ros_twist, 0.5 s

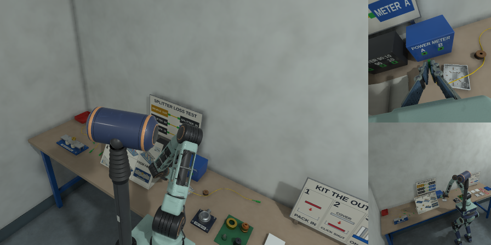R 491 240 895, 77 -3 -64, -4 -100 0, 9. Base. Camera -496 -318 1977, 74 41 -53, 52 -85 8

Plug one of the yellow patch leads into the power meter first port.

twist: {linear: {x: 0.019, y: 0.024, z: -0.050}, angular: {x: -0.01, y: 0.00, z: 0.05}}
gripper: {position: 0.000}
cmd_vel: {linear: {x: 0.000, y: 0.000}, angular: {z: 0.000}}
